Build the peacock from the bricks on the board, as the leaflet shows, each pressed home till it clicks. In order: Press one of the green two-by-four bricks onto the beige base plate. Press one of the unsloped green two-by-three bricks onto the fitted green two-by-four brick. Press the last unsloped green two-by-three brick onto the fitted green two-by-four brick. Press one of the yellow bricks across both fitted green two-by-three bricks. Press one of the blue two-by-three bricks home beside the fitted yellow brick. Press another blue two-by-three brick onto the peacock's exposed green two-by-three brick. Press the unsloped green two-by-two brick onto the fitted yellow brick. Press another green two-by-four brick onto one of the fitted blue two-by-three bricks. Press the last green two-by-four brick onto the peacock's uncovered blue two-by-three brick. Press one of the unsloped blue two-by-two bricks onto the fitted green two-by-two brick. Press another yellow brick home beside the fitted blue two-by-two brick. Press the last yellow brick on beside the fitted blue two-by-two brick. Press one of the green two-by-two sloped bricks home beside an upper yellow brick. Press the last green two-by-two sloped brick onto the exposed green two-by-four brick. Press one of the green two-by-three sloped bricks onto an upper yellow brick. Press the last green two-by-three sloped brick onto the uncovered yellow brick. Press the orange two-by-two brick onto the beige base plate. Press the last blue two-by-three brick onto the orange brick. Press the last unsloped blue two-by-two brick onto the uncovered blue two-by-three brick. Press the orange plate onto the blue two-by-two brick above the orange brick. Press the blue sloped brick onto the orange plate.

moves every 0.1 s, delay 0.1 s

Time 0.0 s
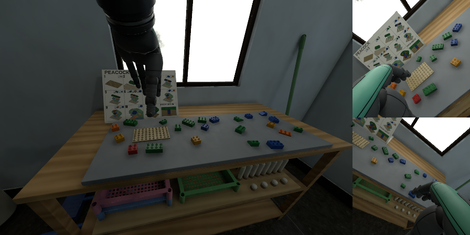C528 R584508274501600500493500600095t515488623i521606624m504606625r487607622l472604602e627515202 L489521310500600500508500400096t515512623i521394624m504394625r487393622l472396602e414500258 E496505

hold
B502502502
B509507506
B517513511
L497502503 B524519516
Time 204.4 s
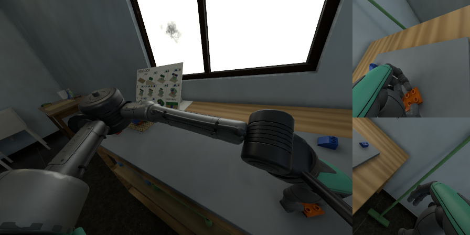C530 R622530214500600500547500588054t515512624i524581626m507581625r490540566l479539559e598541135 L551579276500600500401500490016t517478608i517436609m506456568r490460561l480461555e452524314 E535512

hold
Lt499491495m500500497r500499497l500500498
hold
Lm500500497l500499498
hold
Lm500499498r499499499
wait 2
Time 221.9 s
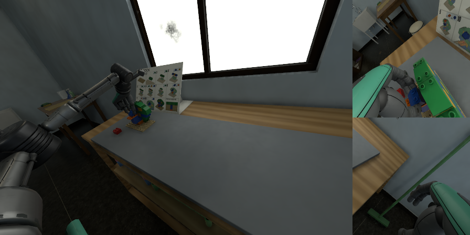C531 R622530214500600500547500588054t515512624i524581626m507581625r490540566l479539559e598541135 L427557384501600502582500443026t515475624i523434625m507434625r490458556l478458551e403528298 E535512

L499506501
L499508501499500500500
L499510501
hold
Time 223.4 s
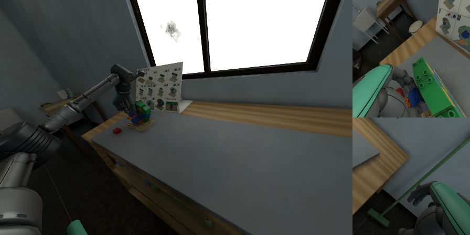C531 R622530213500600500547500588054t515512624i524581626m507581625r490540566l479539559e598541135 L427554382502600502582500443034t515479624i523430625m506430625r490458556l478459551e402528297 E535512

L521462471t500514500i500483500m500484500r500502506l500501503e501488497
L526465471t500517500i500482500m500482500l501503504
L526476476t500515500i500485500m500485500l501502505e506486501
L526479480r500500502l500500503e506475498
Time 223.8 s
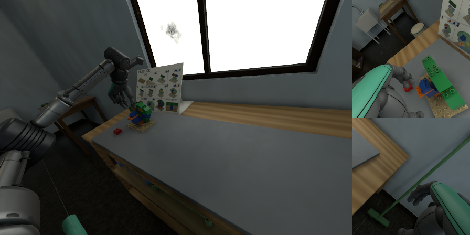C530 R622530214500600500547500588054t515512624i524581626m507581625r490540566l479539559e598541135 L436542372502600502582500443067t515494624i523412625m506413625r490460562l478461555e403523297 E535512

L523480480r500500502l500499503e505470495
L518482482r500500502l500500502e504474494
L513488487r500500502e504480495
L506495494r500500502
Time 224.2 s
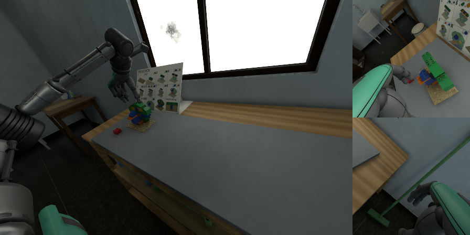C530 R622530214500600500547500588054t515512624i524581626m507581625r490540566l479539559e598541135 L446534364502600502582500443080t515501624i523406625m507406625r490460564l478461559e405512295 E535512

hold
Ll501500500
hold
L500499500
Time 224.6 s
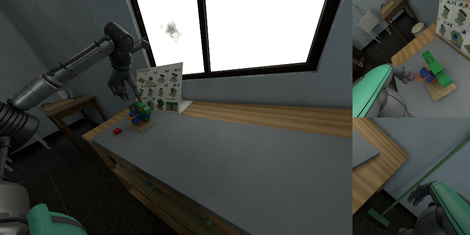C530 R622530214500600500547500588054t515512624i524581626m507581625r490540566l479539559e598541135 L446533363502600502582499443080t515501624i523406625m507406625r490460566l478461559e405512295 E535512

hold
hold
hold
hold
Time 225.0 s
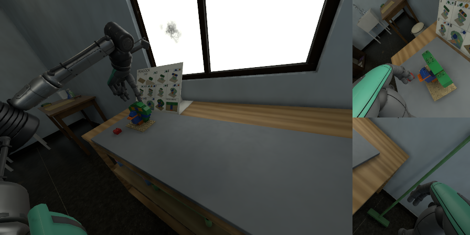C530 R622530214500600500547500588054t515512624i524581626m507581625r490540566l479539559e598541135 L446533363502600501582499443080t515501624i523406625m507406625r490460566l479461559e405512295 E535512

hold
hold
hold
hold
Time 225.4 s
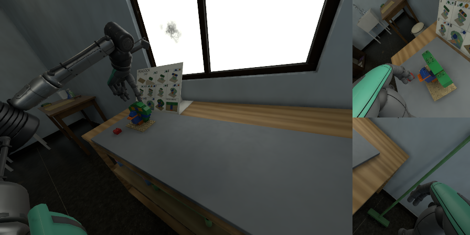C530 R622530214500600500547500588054t515512624i524581626m507581625r490540566l479539559e598541135 L446533363502600501582499443080t515501624i523406625m507406625r490460566l479461559e405512295 E535512

done
